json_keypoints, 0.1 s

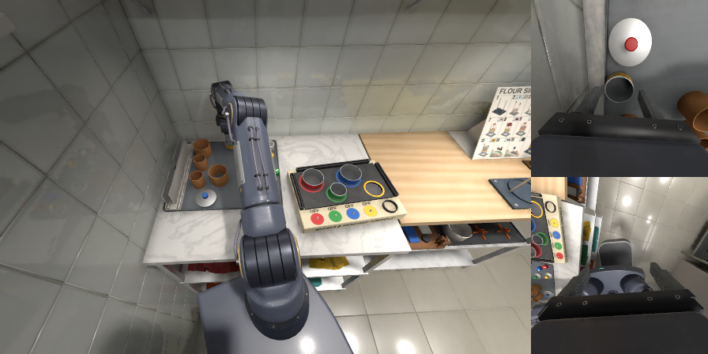R 369 -79 463, 0 0 -100, 0 -100 0, 110. L 127 810 65, 0 0 -100, -33 -94 0, 69. Base. Head 68 52. Camera 0 72 717, 23 57 -79, 93 -37 0
{"right": {"points": [369.0, -78.9, 583.4, 368.7, -14.0, 463.3, 368.8, -144.0, 463.5]}, "left": {"points": [126.9, 809.9, 184.9, 111.9, 768.1, 64.9, 141.7, 852.1, 65.0]}, "base": [0.0, 0.0, 0.000], "head": [1.186, 0.909]}

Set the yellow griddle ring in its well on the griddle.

{"right": {"points": [369.0, -78.8, 583.4, 368.8, -13.8, 463.4, 368.9, -143.8, 463.4]}, "left": {"points": [127.4, 810.0, 163.8, 112.3, 768.2, 43.7, 142.1, 852.1, 43.8]}, "base": [0.1, 0.0, 0.000], "head": [1.184, 0.908]}
